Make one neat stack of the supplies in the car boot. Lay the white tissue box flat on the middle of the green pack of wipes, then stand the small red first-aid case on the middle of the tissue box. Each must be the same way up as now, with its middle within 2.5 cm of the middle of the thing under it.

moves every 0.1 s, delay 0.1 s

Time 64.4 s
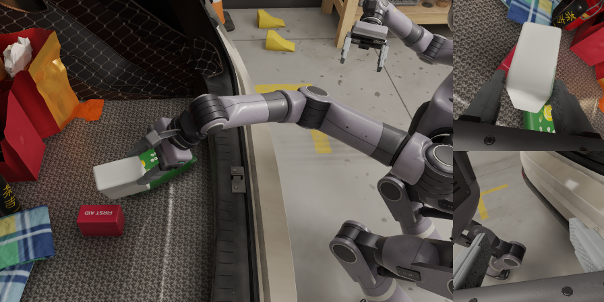C548 R598667481468537413405494532094e676686530 L452665384429570497464468587056e550653419

L512494501489508491490
L510498499489507490490
L508506498489507490490
L506515498489508491500
L501522501488508491500
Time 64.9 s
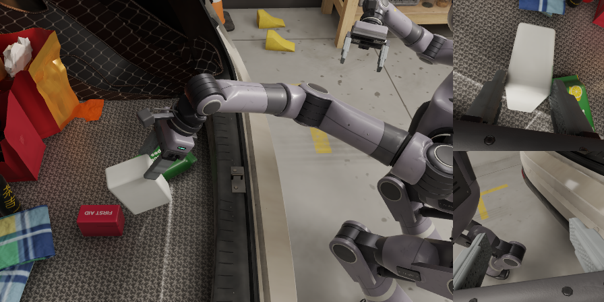C548 R598667481468537413405494532094e676686530 L458663384442581489473494596054e549650417

L498526503488507490500
L495527505490506491500
L495524504493505494500
L497514503496503497500
hold
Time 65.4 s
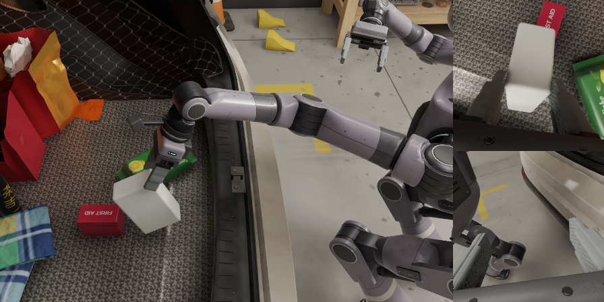C548 R598667481468537413405494532094e676686530 L457676385453586480487516598054e547656415

hold
hold
L499502496505499503500
L498506492509498505500
L498507491509497505500
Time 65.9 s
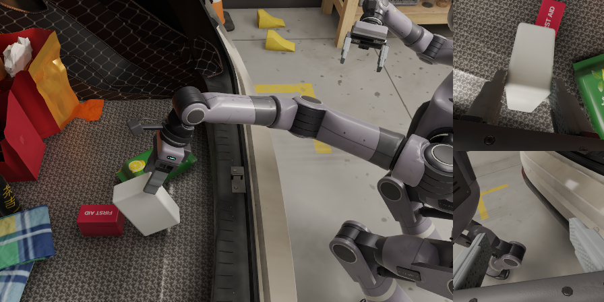C548 R598667481468537413405494532094e676686530 L456678384452586483486512598054e547657415

L500507494507498505500
L503507497503499505500
L506508500500499504500
L509507502499500506500
L512504502499500508500
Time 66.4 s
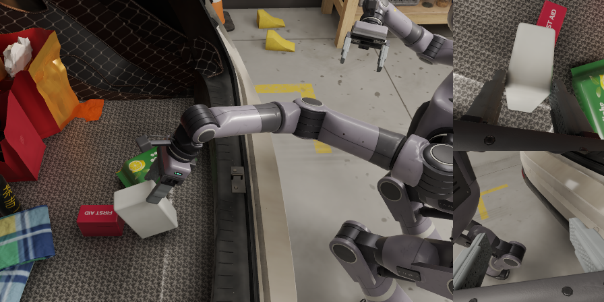C548 R598667481468537413405494532094e676686530 L457683382445583488483503599054e549660417

L514504502498500509500
L515505502498500510500
L514506502498500510500
L513505502498499509500
L511505502498500508500
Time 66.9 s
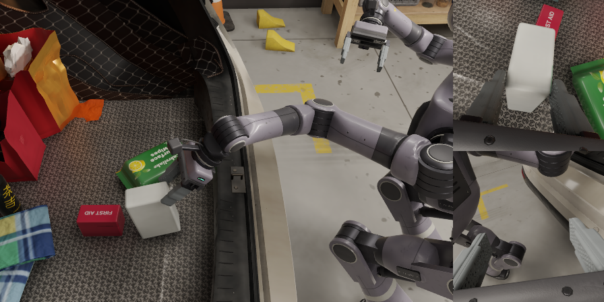C548 R598667481468537413405494532094e676686530 L465686383431571486483502598054e559669427

L509504502499500507500
L507504501499500506500
L506503501499500505500
L504502500
hold
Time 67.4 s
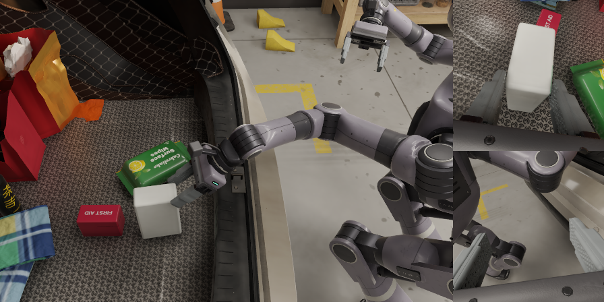C548 R598667481468537413405494532094e676686530 L469688384423562485483502598054e567676432

L500500500
hold
L500500500500500500524
hold
hold
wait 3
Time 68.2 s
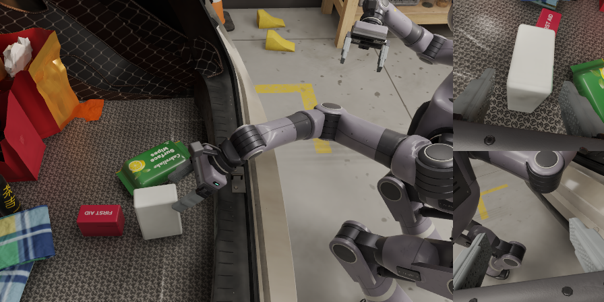C548 R598667481468537413405494532094e676686530 L469688384423563485483502598078e567677432

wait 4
L498501500
L491505498
L483510496
L480513496501501499500
L480513497
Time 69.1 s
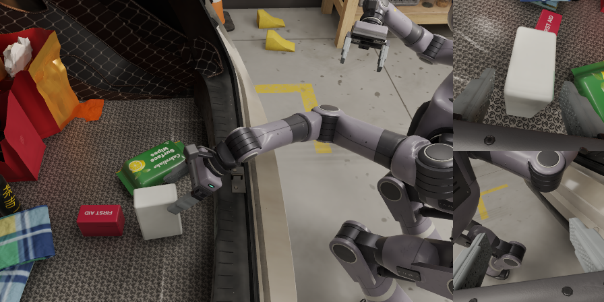C548 R598667481468537413405494532094e676686530 L465690383423563485483502598078e565677430

L479512496501501499500
L481512496501501498500
L489507498501501499500
hold
hold
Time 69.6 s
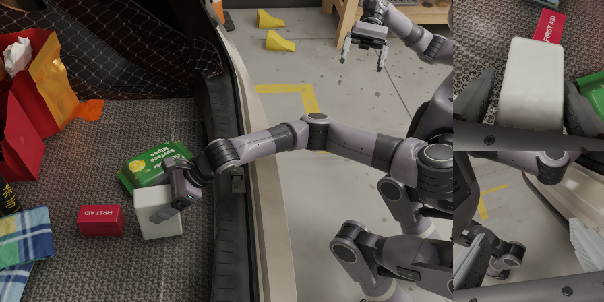C548 R598667481468537413405494532094e676686530 L456697382425565488484500599078e558678424

L500500500
L500500500500500500460
L500500500500500500460
L500500500500500500460
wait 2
L500500500500500500490
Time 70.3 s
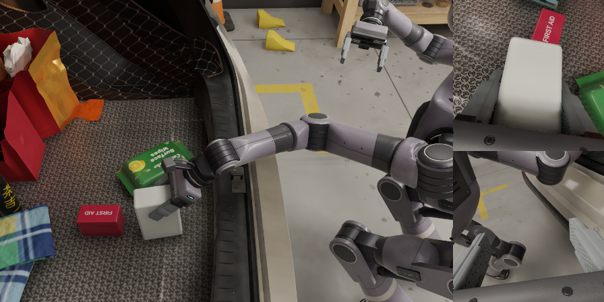C548 R598667481468537413405494532094e676686530 L456697382425565488485500599059e558678424

L500500500500500500490
L500500500500500500490
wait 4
L500490502501501500500
L500480504503502500500
L499475509507504499500
L498478515511507498500
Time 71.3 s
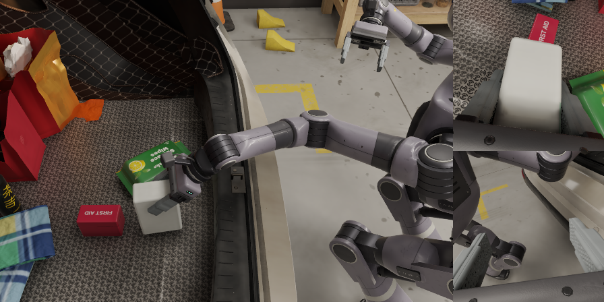C548 R598667481468537413405494532094e676686530 L456691383425565492487497599059e557675424

L498481519514508498500
L498483522515509499500
L498484522515509499500
L498486522515509498500
L497487523515509498500
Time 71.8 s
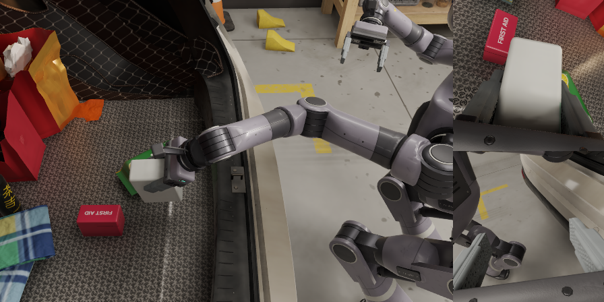C548 R598667481468537413405494532094e676686530 L455681394428567521502471596059e553664422

L497489523515509499500
L496492523515509499500
L495495524515509498500
L495499524515509497500
L494502525515509498500
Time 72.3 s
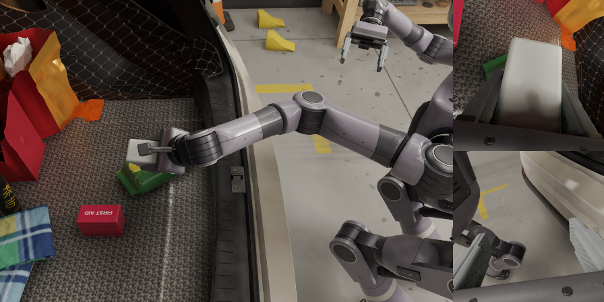C548 R598667481468537413405494532094e676686530 L453677407437559551515446583059e549656418

L493506526515509498500e491491486
L493508526515509497500e491489484
L493509526514509497500e490490481
L493510526514509498500e489493478
L494509523513507498500e490498479
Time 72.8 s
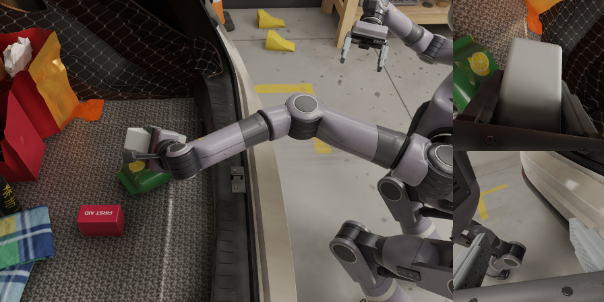C548 R598666481468537413405494532094e676686530 L450681422451545575524424561059e543651409

L495506517510505498500
L498503509505503499500
hold
hold
hold
hold
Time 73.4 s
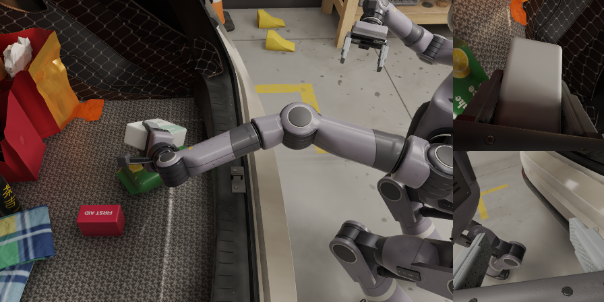C548 R598667481468537413405494532094e676687530 L448683428457536583526417550059e540652402

L500500500
L499505500501499500500
L498514501501498500500e501502500
L498518501500497500500e500500500
L499514500e500502500
L500508500
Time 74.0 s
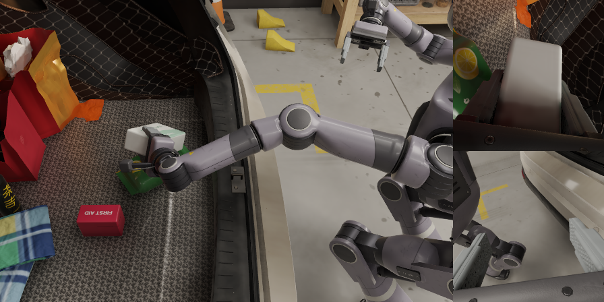C548 R598667481468537413405494532094e676686530 L447689428455536582525417550059e540653402

hold
hold
hold
L501502500499500500535
hold
hold
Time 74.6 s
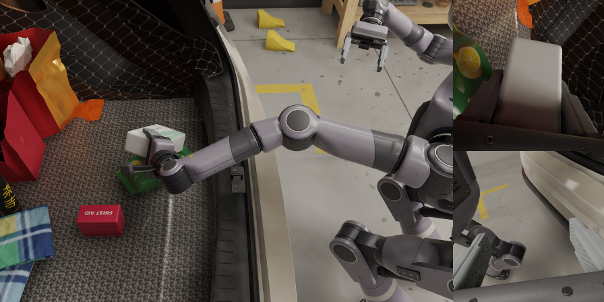C548 R598667481468537413405494532094e676686530 L447690428454535582525417549059e540653402

L500501500
hold
hold
hold
hold
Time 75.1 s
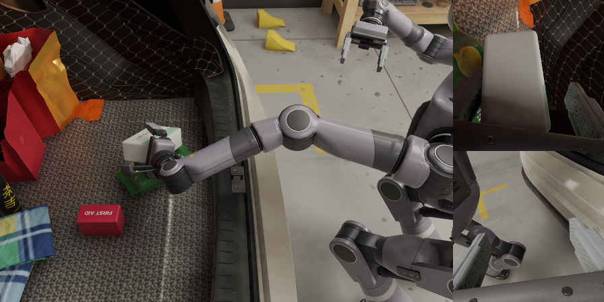C548 R598667481468537413405494532094e676686530 L448690428454536582525417550094e540653402

L500499499
hold
L498502497
L496507493
L496510490
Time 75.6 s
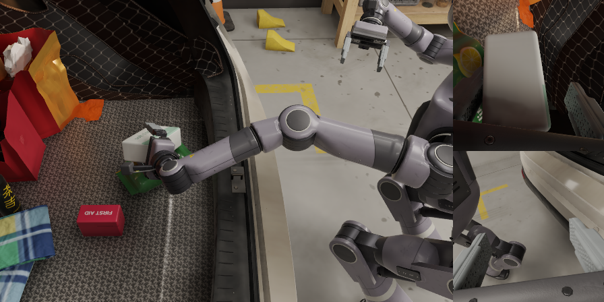C548 R598667481468537413405494532094e676686530 L447690428455536582525417550094e540654402

L496511491
L495510491
L495510490
L495507488
L494504487
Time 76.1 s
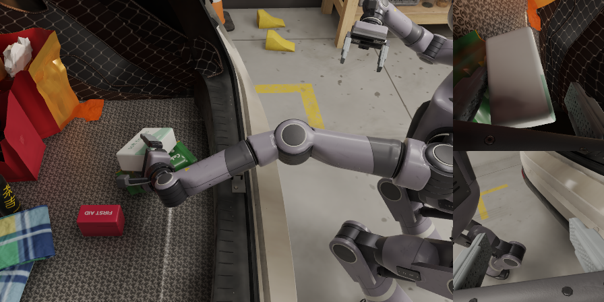C548 R598667481468537413405494532094e676686530 L445696422455536582525417550094e537659395

L493501486
L493500486
L494497487
L494492487
L494485487
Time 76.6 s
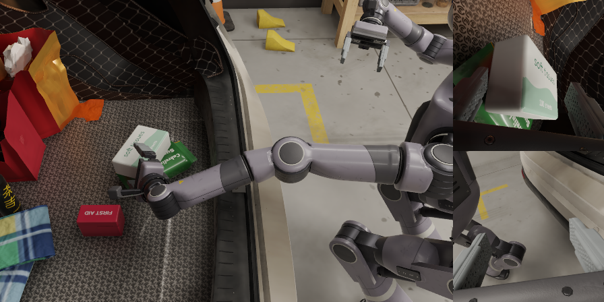C548 R598667481468537413405494532094e676686530 L441697415455536582525417550094e535662385

L495478489
L496480493
L498490497
hold
L500500500
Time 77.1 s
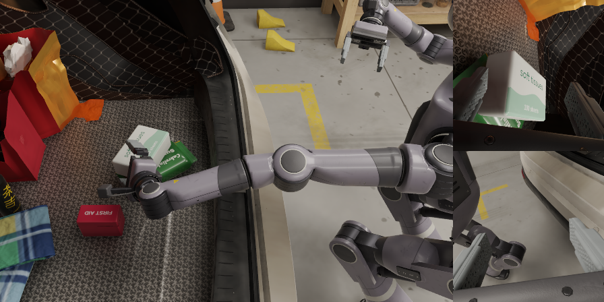C548 R598667481468537413405494532094e676686530 L439688410454536581525417550094e534659378

hold
L499499502498500501500
L498498507493499504500
L498496511489498507500
L497494513486497508500
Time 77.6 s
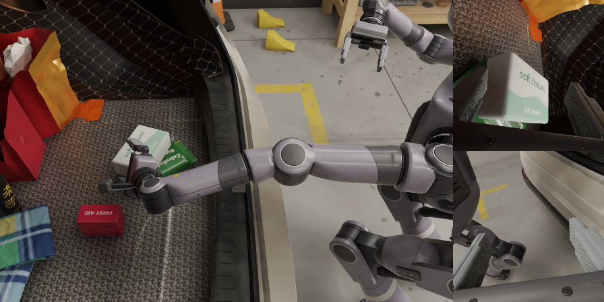C548 R598667481468537413405494532094e676686530 L438688412453538580527420554094e534658381

L496493513485497508500
L496493513485497509500
L496493513485497509500
L496494513484497509500
L495496514484497509500
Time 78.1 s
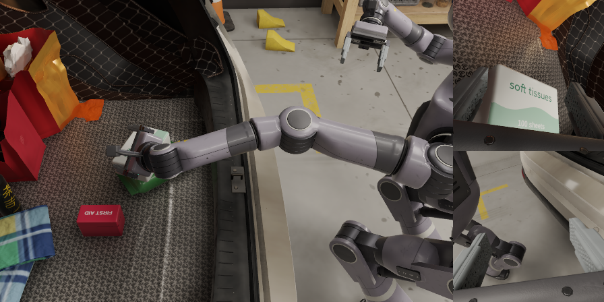C548 R598667481468537413405494532094e676686530 L436684420441550563535446576094e539652399

L494500516485497509500
L494506517485497509500
L493509518485497509500
L492510518485497509500
L492510518484497509500
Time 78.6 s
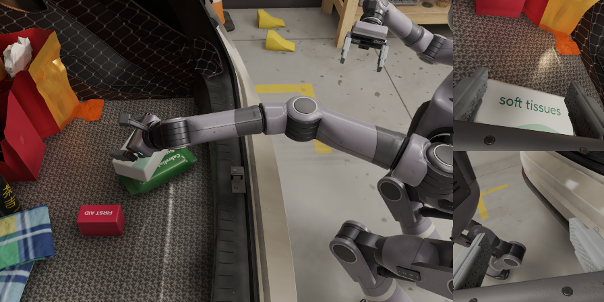C548 R598667481468537413405494532094e676686530 L433686429428554544538476589094e544654410

L494509518486498508500
L495507515489498507500
L496505510492499505500
hold
hold
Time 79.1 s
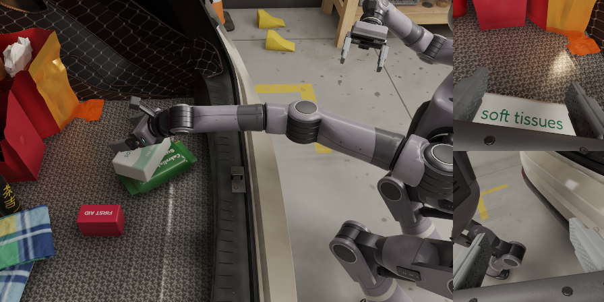C548 R598667481468537413405494532094e676686530 L430690436420552531536500593094e546660414

L500500500
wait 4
L500501499
hold
hold
hold
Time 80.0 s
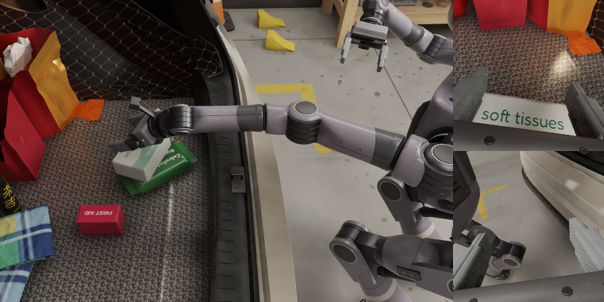C548 R598667481468537413405494532094e676686530 L430690436420552531536500593094e546660414

L496505501
L493511503
L491513503500499500500
L492510503
L497506501
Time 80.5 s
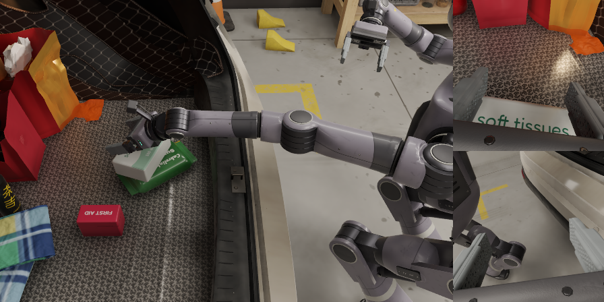C548 R598667481468537413405494532094e676686530 L428694437420552530536500593094e543662408

L504503499
L508500500
L510500499
L510501500
L510501501
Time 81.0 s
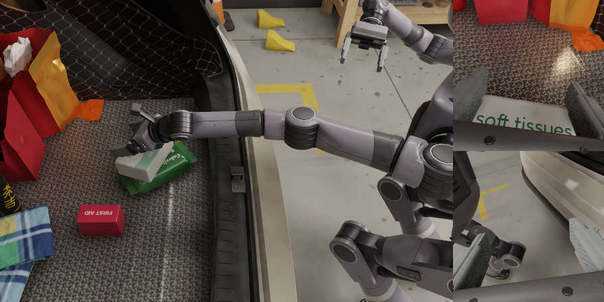C548 R598667481468537413405494532094e676686530 L430696437420552531536500593094e545663412

L510501500
L510502500
L510502500
L510502500
hold
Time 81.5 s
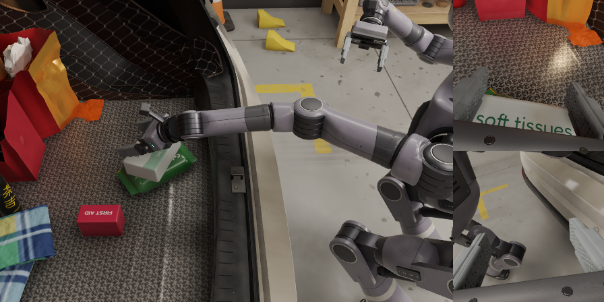C548 R598667481468537413405494532094e676686530 L436695437420551530536500593094e551663420

L502502500
hold
hold
L499495500
L497489497500500499500
L496483487500499499500
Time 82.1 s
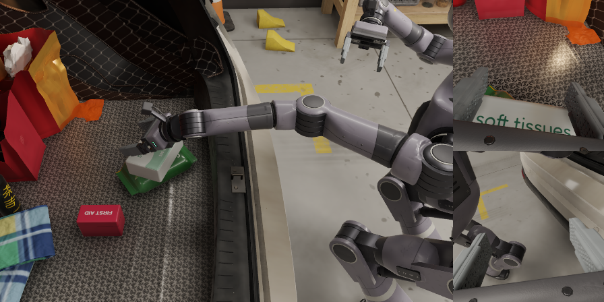C548 R598667481468537413405494532094e676686530 L436694437420552531536500593094e552662422

L495483475500497499500
L495486465500494498500
L494490460500492497500
L494493454500491496500
L495498448499491496500
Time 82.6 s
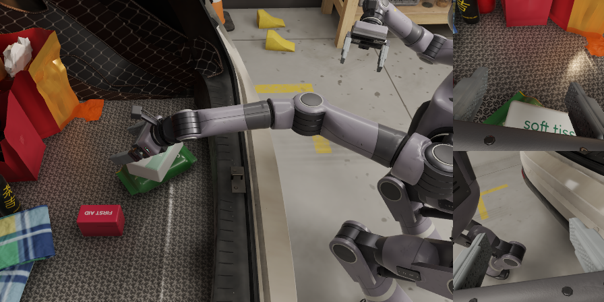C548 R598667481468537413405494532094e676686530 L433687420420555523527499596094e549658419

L498505446499491496500e490496486
L501512448499492496500
L504520452499492496500
L506527456499492496500
L507527463499493497500
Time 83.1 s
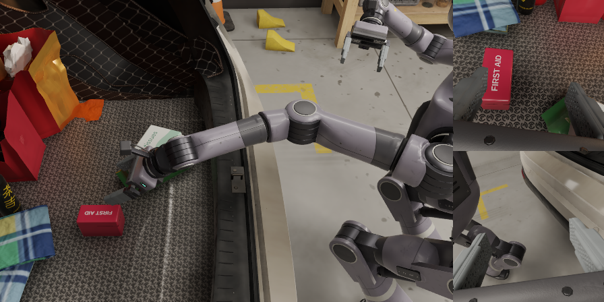C548 R598667481468537413405494532094e676686530 L433693393422561509511499599094e544657411

L507523472499494498500
L505513484
hold
L500500500
hold
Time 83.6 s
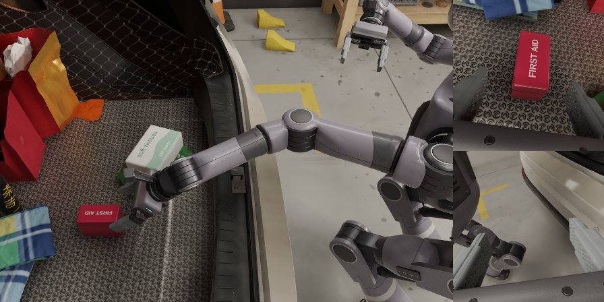C548 R598667481468537413405494532094e676686530 L435701382423563503504500600094e544662409

hold
L500500500e498487499
L500501500500500499500e498477499
Re500500501 Le498474496
L501501501e498476495
L501501500e498477493
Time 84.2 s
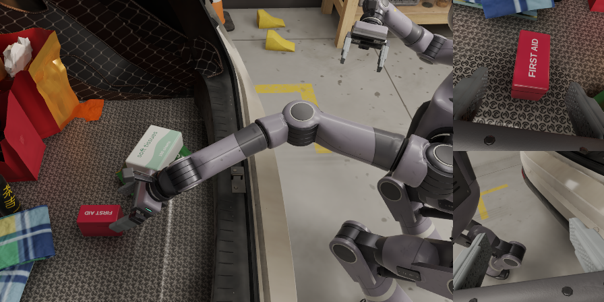C548 R598667481468537413405494532094e676686530 L435701382423564503504500600094e543654408

L501501500e499476491
Le498478489
L500501501e498477485
L500501501e497484487
hold
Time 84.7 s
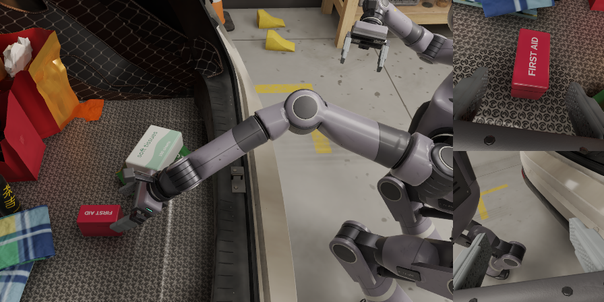C548 R598667481468537413405494532094e676686530 L435701382423563503504500600094e542642403

hold
hold
L492508500500500500484
L483516500
L480520499
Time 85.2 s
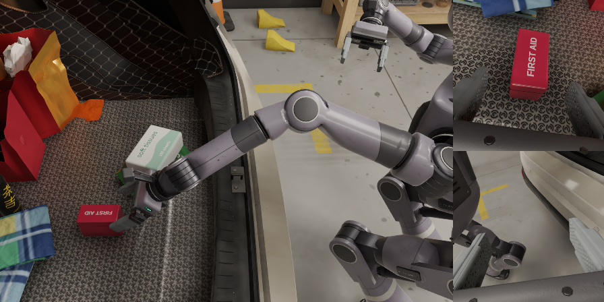C548 R598667481468537413405494532094e676686530 L433702383423563503504500600094e541642401

L480518501501501500500
L480517501
L481516500500500501500
L489510501
hold
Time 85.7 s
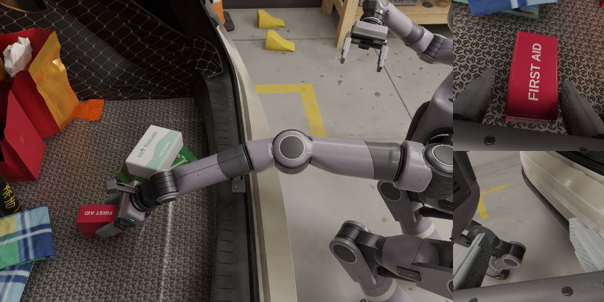C548 R598667481468537413405494532094e676686530 L423712383423564504505500600078e536662388

L499499501
hold
hold
hold
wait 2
L500499501
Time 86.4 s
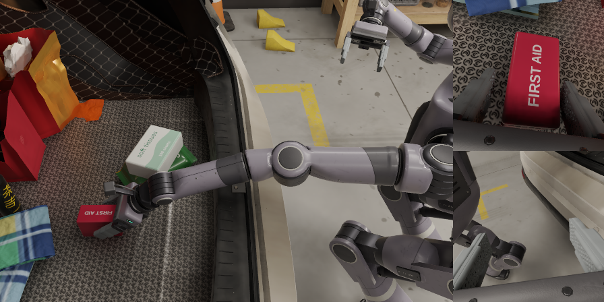C548 R598667481468537413405494532094e676686530 L422713383423563504505500600078e535664385

hold
hold
hold
L499500500500500500460
L499500500500500500460
L500501500500500500460
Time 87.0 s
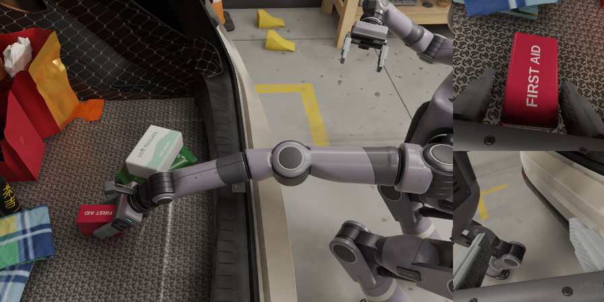C548 R598667481468537413405494532094e676686530 L422713384423563504505500600078e535664385

hold
L500499500500501500460
L500499500500501500490
L500499500500500500490
L500499501500500500490
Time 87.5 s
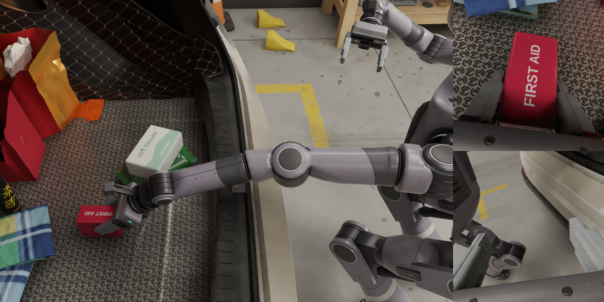C548 R598667481468537413405494532094e676686530 L422713383423563504506500600056e535664385

hold
L500500500
hold
hold
hold
L501488501
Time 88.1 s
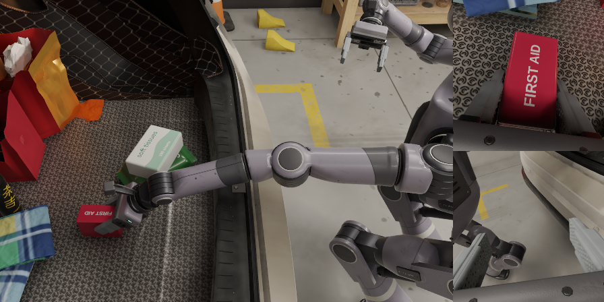C548 R598667481468537413405494532094e676686530 L422713384423563504506500600056e535664385

L502475505500501499500
L506464515500503499500
L511461522500505500500
L516459529500507500500
L519460532499507500500
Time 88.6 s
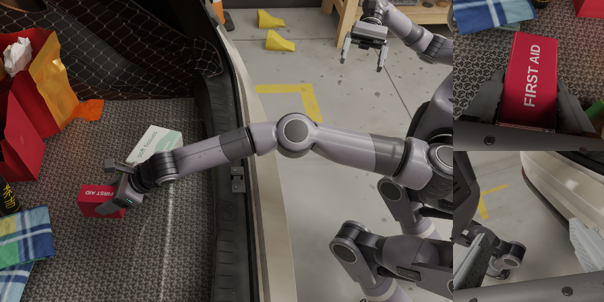C548 R598667481468537413405494532094e676686530 L426697391423564509511500599056e537651394

L522465534499508500500
L525469537500508500500
L528478540501508500500
L530487544501507500500
L531494545500507500500e526480525
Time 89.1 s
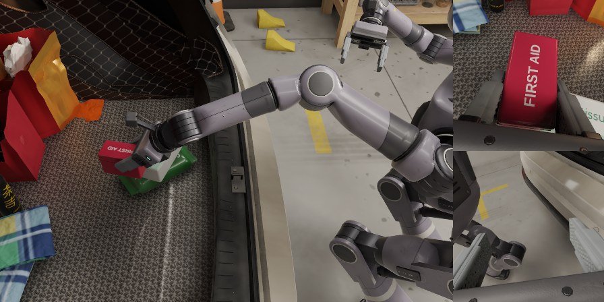C548 R598667481468537413405494532094e676686530 L439681410425564520525500597056e548632410

L531498544500507500500e525483522
L527501538500506500500e522489519
L522503531500505500500e517494515
L512502518e510497508
L504500506
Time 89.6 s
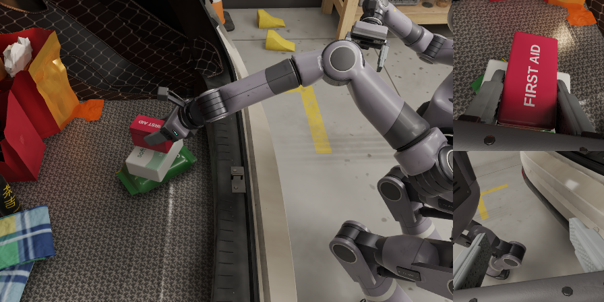C548 R598667481468537413405494532094e676686530 L454681430428564527536500593056e561624421

hold
hold
L497506499e496508502
L494513498e494515504
L495514499e495513503
L498508499e497507501
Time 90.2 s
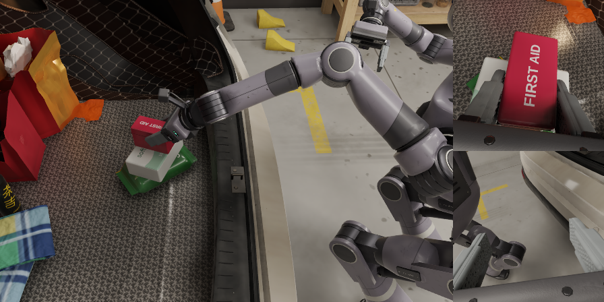C548 R598667481468537413405494532094e676686530 L453683431428564527536500593056e561627422

L500504500
hold
hold
L500503500499500500538
L500502500
L500501500
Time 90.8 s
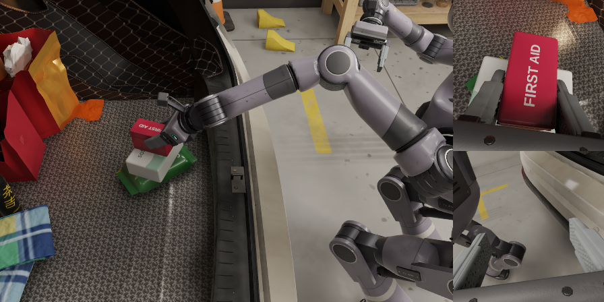C548 R598667481468537413405494532094e676686530 L453686430428563528536500593056e560628423

hold
hold
L501498500
L505492498
L510484496
